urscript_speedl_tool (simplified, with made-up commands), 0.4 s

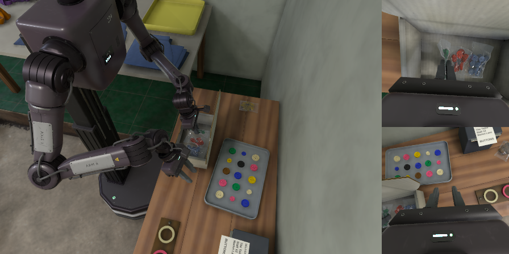R -2 839 383, 54 82 -22, -38 0 -92, 32. L 25 959 662, 29 95 -6, -22 0 -98, 3. Base. Camera 997, 0 81 58, 100 0 0

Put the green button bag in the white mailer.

right: speedl(in_tool([0.000, 0.000, 0.000, 0.00, 0.00, 0.00]), a=5)
right: rq_move(180)
left: speedl(in_tool([-0.003, -0.001, 0.019, 0.00, 0.00, 0.00]), a=5)
left: rq_move(180)
set_base([0.000, 0.000, 0.000])
